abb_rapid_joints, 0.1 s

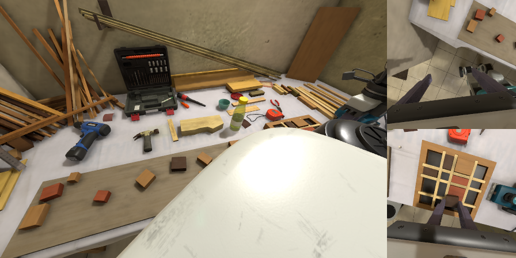R joints 102 147 -80 97 -98 108 -27, -34 -664 95, 0 1 -100, -43 -90 -1, 39. L joints 116 74 -84 120 113 -112 51, 330 330 226, 1 0 -100, 0 -100 0, 128. Torso joints 360. Base. Camera 125 -60 461, 48 -51 -71, -73 -68 0
T_ROB_R: MoveAbsJ [101.7,146.9,-79.9,96.6,-97.8,107.8,-26.8], vmax, fine, tool0;
T_ROB_R: g_MoveTo 38.8;
T_ROB_L: MoveAbsJ [115.8,73.9,-83.7,120.2,113.1,-112.2,51.3], vmax, fine, tool0;
T_ROB_L: g_MoveTo 128.0;
Set_torso [360.0];
Set_base [0.0,0.0,0.0];

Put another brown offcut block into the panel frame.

T_ROB_R: MoveAbsJ [100.8,146.7,-78.9,87.0,-100.4,106.7,-32.7], vmax, fine, tool0;
T_ROB_R: g_MoveTo 28.9;
Set_base [0.0,0.1,0.0];
